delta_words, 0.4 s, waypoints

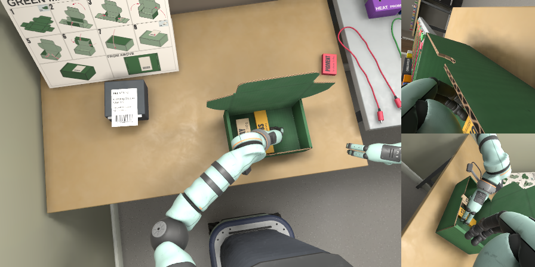R 420 815 113, 9 98 19, -98 5 20, 63, tips 13 1 104, 17 77 105, 3 77 105. L 195 972 196, -11 91 40, -99 -5 -15, 35, tips 12 -15 104, 17 -62 105, 3 -62 105. Base. Camera 1810, 0 98 20, 100 0 0

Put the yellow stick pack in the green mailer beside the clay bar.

R right 0 open 1t500500500m500500500 L right 0 open 11t500504500i500495500m500495500 B500500500
